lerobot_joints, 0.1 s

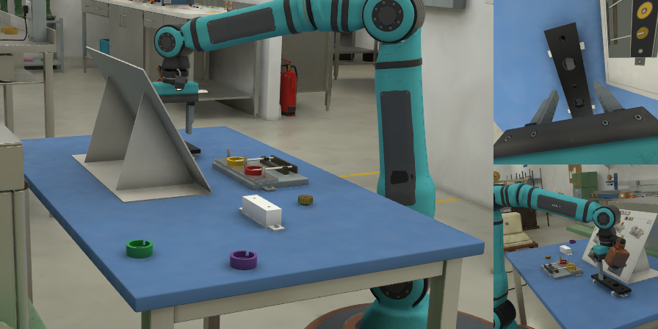R joints 45 2 103 1 76 40, 487 -430 53, 0 1 -100, 100 8 0, 68. Camera 1091 1527 476, -37 -90 -24, -93 37 3
{"j1.pos": 45.4, "j2.pos": 1.6, "j3.pos": 103.0, "j4.pos": 0.6, "j5.pos": 75.5, "j6.pos": 39.7, "grip.pos": 62}

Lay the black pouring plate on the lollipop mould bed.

{"j1.pos": 45.3, "j2.pos": 1.5, "j3.pos": 104.4, "j4.pos": 0.1, "j5.pos": 73.9, "j6.pos": 40.0, "grip.pos": 62}
